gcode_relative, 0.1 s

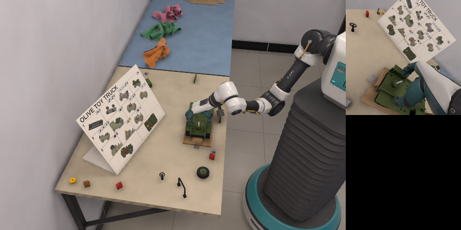R 506 -346 870, -2 -5 -100, 70 -71 2, 66, tips 15 4 124, 24 85 125, 6 85 125, -10 42 56, -22 42 52. Base. Camera 1165 391 1877, -41 -59 -70, -82 58 -1

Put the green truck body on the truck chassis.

G91 G1 X0.0 Y0.0 Z0.0 A0.0 B0.0 C0.0 S68.4
M100 (thumb) -1.0 -2.2 0.0
M100 (index) 0.0 2.1 -1.0
M100 (middle) 0.0 3.1 0.0
